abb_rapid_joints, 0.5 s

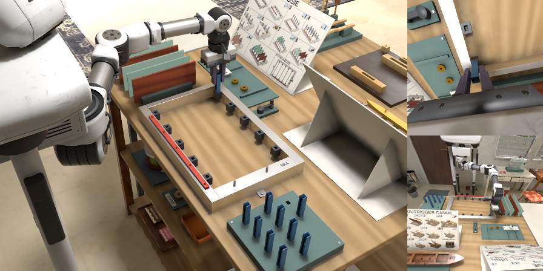R joints -62 96 96 66 82 87 87, 801 315 97, 0 0 -100, -100 1 0, 20. Torso joints 616. Base. Camera 87 -824 992, 38 66 -65, 86 -50 0
MoveAbsJ [-61.9,96.2,95.8,65.7,82.0,87.3,87.4], vmax, fine, tool0;
g_MoveTo 20.5;
Set_torso [616.5];
Set_base [0.0,0.0,0.0];

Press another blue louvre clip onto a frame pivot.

MoveAbsJ [-61.9,99.5,93.8,64.9,79.8,90.7,87.9], vmax, fine, tool0;
g_MoveTo 24.5;
Set_base [0.0,0.2,0.0];
